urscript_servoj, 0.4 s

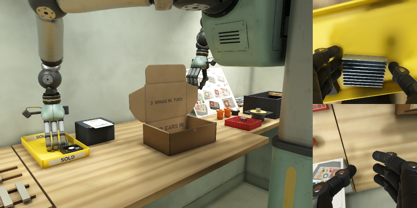R joints 113 54 -118 118 -67 11 65, 469 -241 191, 1 15 -99, 4 99 15, 27, tips 0 -24 145, 23 21 146, 0 21 146, -23 22 147. L joints 89 46 -121 71 -59 9 -77, 580 417 22, 1 0 -100, 97 -25 1, 80, tips 0 50 145, 23 -49 147, 0 -48 147, -23 -49 147. Torso joints 774. Base. Camera -300 655 321, 76 -62 -19, -63 -77 0
servoj([1.9778, 0.9478, -2.0656, 2.0651, -1.1762, 0.1861, 1.1412]) # right
rq_move(200) # right
set_thumb([0.000, -0.024, 0.145]) # right
set_index([0.023, 0.021, 0.146]) # right
set_middle([0.000, 0.021, 0.146]) # right
set_ring([-0.023, 0.022, 0.147]) # right
servoj([1.5544, 0.8109, -2.1108, 1.2360, -1.0313, 0.1589, -1.3496]) # left
rq_move(93) # left
set_thumb([0.000, 0.050, 0.145]) # left
set_index([0.023, -0.049, 0.147]) # left
set_middle([0.000, -0.048, 0.147]) # left
set_ring([-0.023, -0.049, 0.147]) # left
set_torso([0.774])
set_base([0.000, 0.000, 0.0000])

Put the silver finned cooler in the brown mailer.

servoj([1.9787, 0.9460, -2.0650, 2.0628, -1.1776, 0.1890, 1.1410]) # right
rq_move(198) # right
set_index([0.023, 0.022, 0.146]) # right
set_middle([0.000, 0.022, 0.147]) # right
servoj([1.5500, 0.8158, -2.1051, 1.2385, -1.0281, 0.1541, -1.3513]) # left
rq_move(121) # left
set_thumb([0.000, 0.042, 0.145]) # left
set_index([0.023, -0.040, 0.147]) # left
set_middle([0.000, -0.039, 0.147]) # left
set_ring([-0.023, -0.040, 0.147]) # left
set_torso([0.773])
set_base([0.000, 0.000, -0.0001])
